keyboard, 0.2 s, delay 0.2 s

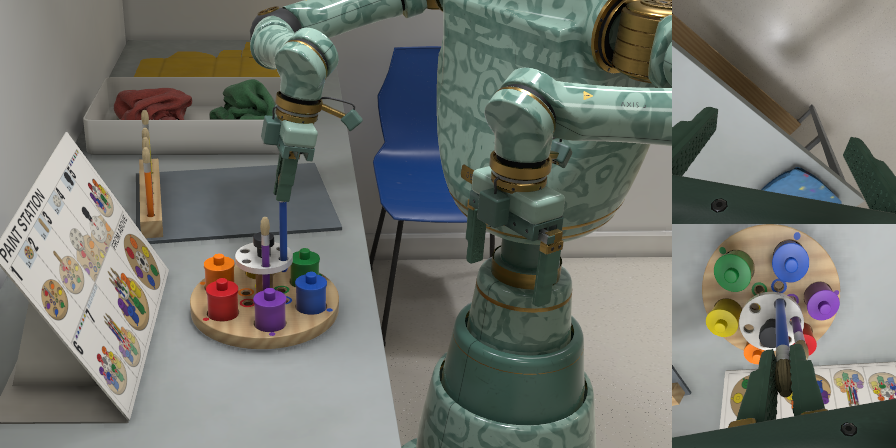R -73 619 1349, -18 98 -4, 22 0 -98, 12. L 216 571 1013, -1 100 0, 54 0 -84, 110. Base. Camera 843, 1 45 89, 100 -1 0

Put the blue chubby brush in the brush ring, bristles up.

R> f18 x12
